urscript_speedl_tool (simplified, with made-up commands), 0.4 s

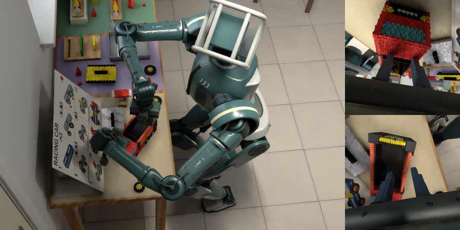R -61 1542 935, 0 100 -1, 99 0 -15, 34. L -148 1568 868, 31 82 48, -85 0 53, 34. Base. Camera 1673, 3 85 53, 100 -3 0

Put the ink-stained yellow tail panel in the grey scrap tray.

right: speedl(in_tool([0.034, -0.003, 0.000, -0.01, 0.01, -0.70]), a=5)
right: rq_move(176)
left: speedl(in_tool([0.000, 0.000, 0.000, 0.00, 0.00, 0.00]), a=5)
left: rq_move(176)
set_base([0.000, 0.000, 0.000])
